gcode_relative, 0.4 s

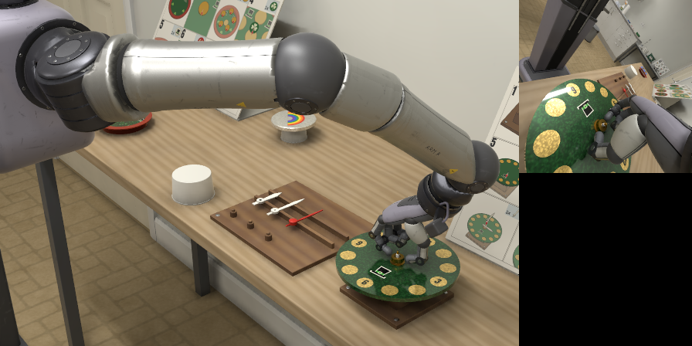R 428 -360 62, 1 -1 -100, -22 98 -1, 13, tips 14 21 91, 15 57 91, 5 36 62, -8 34 55. Base. Camera -325 -1058 747, 52 72 -47, 80 -60 -4

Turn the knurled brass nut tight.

G91 G1 X-1.6 Y0.4 Z-0.3 A0.2 B0.1 C32.1 S8.2
M100 (thumb) 0.1 4.9 0.0
M100 (index) 0.0 -5.0 0.0
